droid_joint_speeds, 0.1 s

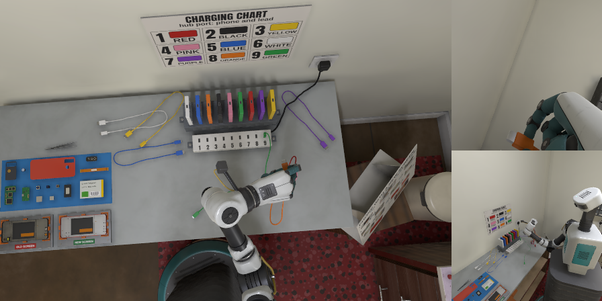R joints 19 13 107 -65 -101 74, 402 -461 1151, 21 -62 -75, -23 -78 58, 3, tips 17 34 105, 20 59 108, 7 45 62, -10 43 56, -22 41 51. Torso joints 430. Base. Camera 368 -270 2091, 16 -6 -99, -41 -91 -1

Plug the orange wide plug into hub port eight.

[-0.01, -0.01, 0.01, -0.01, 0.00, 0.00, 1.00, 0.000, 0.000, 0.000, 0.000, 0.000, 0.000, 0.000, 0.000, 0.000, 0.000, 0.000, 0.000, 0.000, 0.000, 0.000, 0.000, 0.000, 0.000, 0.00]
